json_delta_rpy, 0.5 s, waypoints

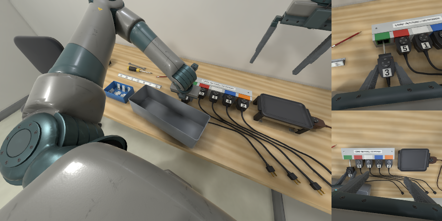R 652 -92 1135, 0 0 -100, 0 -100 0, 128. L 553 179 893, 50 7 -87, 14 -99 0, 54. Camera 117 40 1361, 50 32 -80, 54 -84 0

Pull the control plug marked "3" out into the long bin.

{"right": {"position": {"x": 2.0, "y": -0.2, "z": -1.9}, "rotation": {"roll": 0.0, "pitch": 0.1, "yaw": 0.0}}, "left": {"position": {"x": -13.9, "y": -2.5, "z": 116.6}, "rotation": {"roll": -0.1, "pitch": -0.7, "yaw": -1.0}, "grip": 0.35}}
